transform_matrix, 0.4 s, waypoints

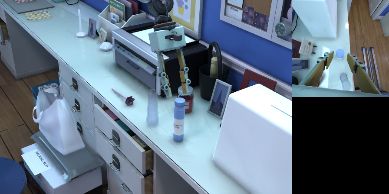R 654 -827 981, -9 -41 -91, -97 24 -2, 62. Base. Camera -301 -1823 1763, 54 67 -51, 78 -63 -1
matrix: -0.225 -0.970 -0.089 0.654 -0.878 0.241 -0.414 -0.827 0.423 -0.015 -0.906 0.981; gripper: 0.062
base: 0.000 0.000 0.000

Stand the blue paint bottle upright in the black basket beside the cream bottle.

matrix: -0.173 -0.980 -0.096 0.655 -0.851 0.198 -0.487 -0.820 0.496 -0.003 -0.868 0.978
